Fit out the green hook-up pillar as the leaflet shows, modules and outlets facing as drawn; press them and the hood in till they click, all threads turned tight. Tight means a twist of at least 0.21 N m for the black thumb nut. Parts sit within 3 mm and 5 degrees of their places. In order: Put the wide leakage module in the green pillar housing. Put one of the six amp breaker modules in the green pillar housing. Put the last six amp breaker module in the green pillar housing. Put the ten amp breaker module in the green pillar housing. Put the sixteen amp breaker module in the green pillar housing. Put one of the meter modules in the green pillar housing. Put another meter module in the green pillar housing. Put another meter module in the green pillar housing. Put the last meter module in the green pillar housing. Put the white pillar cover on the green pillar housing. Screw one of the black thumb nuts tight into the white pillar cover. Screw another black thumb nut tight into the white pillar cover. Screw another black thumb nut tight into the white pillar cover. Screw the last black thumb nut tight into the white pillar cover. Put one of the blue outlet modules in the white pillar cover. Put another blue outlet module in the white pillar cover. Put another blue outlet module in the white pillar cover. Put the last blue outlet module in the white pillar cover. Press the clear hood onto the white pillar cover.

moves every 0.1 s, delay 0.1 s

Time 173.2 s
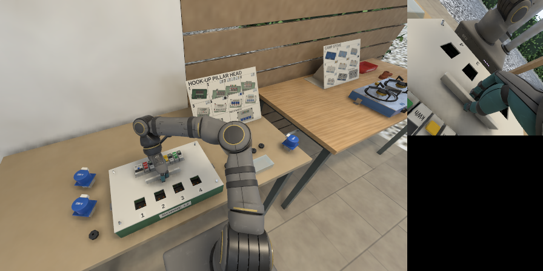C545 R462649345494599508544510411003t512527606i518543604m503543604e524589337

R500498501
R501498500
R501499499
R501499498
hold
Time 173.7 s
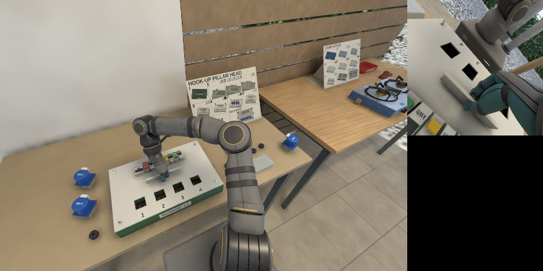C545 R462649345494599509544511411003t512528606i518544605m503544604e524589337

R501500499
hold
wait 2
R501497500501500500500
R501495500
